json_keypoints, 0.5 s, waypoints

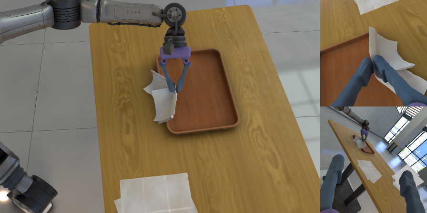R 440 -141 1023, 4 100 -7, 92 -1 40, 100. L 442 612 827, 46 -62 -64, -80 -59 0, 2. Camera 787 62 1769, -31 42 -85, 81 59 0
{"right": {"points": [435.2, -260.1, 1031.3, 384.9, -140.1, 998.7, 494.7, -140.9, 1047.1]}, "left": {"points": [387.2, 686.0, 904.0, 433.5, 605.6, 827.2, 450.9, 618.5, 827.3]}}

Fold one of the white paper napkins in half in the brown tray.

{"left": {"points": [387.2, 686.1, 904.0, 432.3, 604.8, 827.2, 452.1, 619.4, 827.3]}}
